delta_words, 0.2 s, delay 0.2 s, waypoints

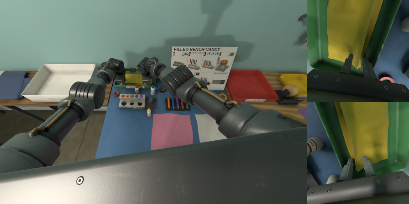R -49 677 582, 0 98 21, 2 -21 98, 28. L -224 677 586, 0 98 21, -2 21 -98, 28. Camera 707, 0 86 51, 100 0 0

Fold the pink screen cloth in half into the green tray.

R up 24 near 9 L up 23 near 9 tipaway 0
